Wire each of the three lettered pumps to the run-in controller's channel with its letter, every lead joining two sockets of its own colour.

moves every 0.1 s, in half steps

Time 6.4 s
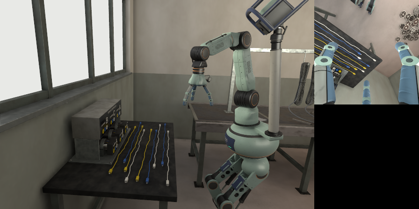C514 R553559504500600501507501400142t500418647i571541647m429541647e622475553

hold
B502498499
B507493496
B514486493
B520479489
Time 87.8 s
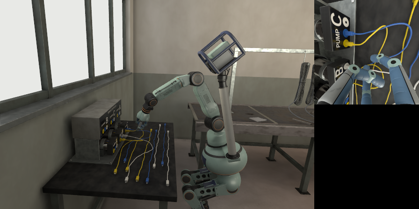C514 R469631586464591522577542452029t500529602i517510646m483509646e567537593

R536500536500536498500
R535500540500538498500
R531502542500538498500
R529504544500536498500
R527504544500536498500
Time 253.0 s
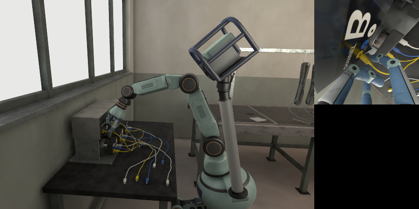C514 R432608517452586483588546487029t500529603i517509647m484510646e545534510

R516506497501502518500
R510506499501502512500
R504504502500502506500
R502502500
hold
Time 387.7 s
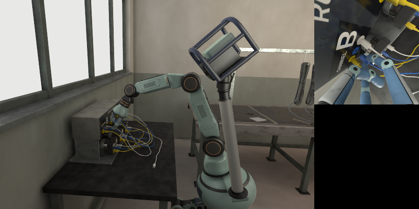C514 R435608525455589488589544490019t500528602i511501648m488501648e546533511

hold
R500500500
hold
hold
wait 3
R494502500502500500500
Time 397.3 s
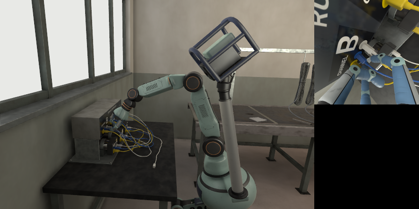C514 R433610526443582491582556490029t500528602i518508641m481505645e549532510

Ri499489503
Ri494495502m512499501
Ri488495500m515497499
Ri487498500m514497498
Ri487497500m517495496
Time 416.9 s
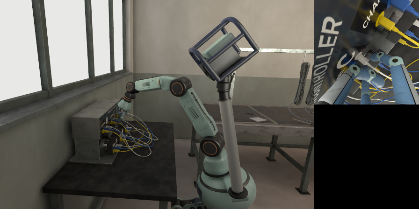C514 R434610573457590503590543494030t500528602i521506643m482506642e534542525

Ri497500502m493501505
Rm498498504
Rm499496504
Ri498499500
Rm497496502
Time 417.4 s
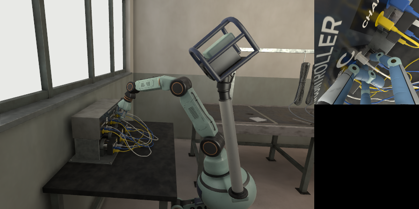C514 R435610573457590503590543494028t500528602i519506645m482505647e534541525

Rm496496500
Rm495497497
R498500498m492499496
R502492498m490501497
R508482497m490502497
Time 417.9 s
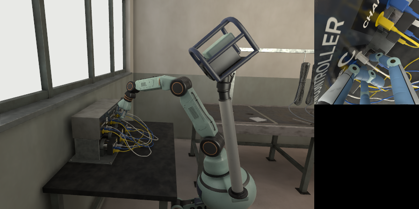C514 R435609573457590503590543494031t500528602i518505645m477504643e534541525

R518470497m493504500
R526458498m500504503
R540456497i500502501m507503504
R556460496i499503501m509502502
R568462496i499503501m508500501
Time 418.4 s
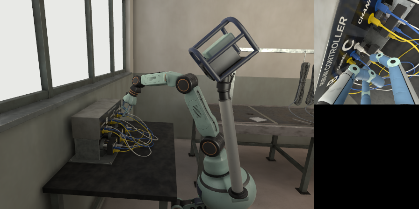C514 R446598572457590503590543494031t500528602i518508646m480509646e542536521

R570466494m505500500
R560472494500500498500
R542480497i499501500
R520492499
R506498500
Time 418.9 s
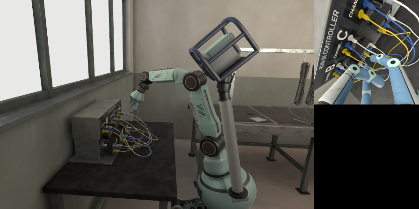C514 R457593571458590503590543494028t500528602i516509646m483509646e551531514

hold
Rm500501500
R500500502t500488521i501500500
R509498513t500455541i511506500m489507500
R520498527t500434540i521512500m479512500
R533496548t500431523i530517500m470517500
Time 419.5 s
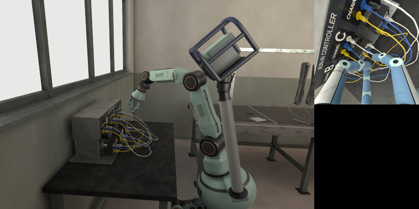C514 R459593574458591503590542494029t500491640i525514647m475514646e551532515

R546494567t500443507i533519500m467519500
R555492579t500465501
R559492582
R560494584
R560492584
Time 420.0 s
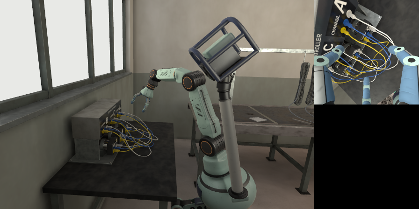C514 R474591594457590502590543494117t500433647i557533647m443533647e551533521

R557492581i501501500
R553494573
R540496556
R524498537
R511498517
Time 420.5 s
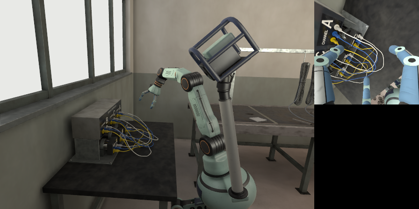C514 R486589611457590502590543494118t500433647i558534647m442533647e550535531

hold
hold
R500500500
hold
hold
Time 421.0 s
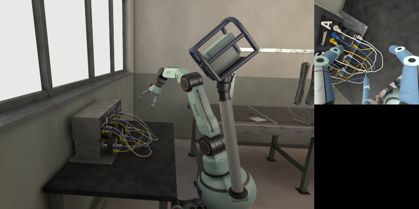C514 R486589612458591503590542494118t500433647i558534647m442533647e550535532

hold
hold
hold
hold
hold
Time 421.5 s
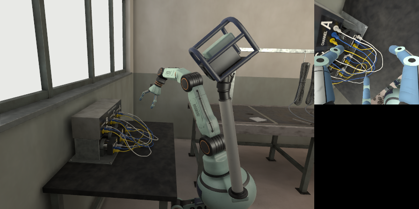C514 R486589612458591503590542494118t500433647i558534647m442533647e550535532

done
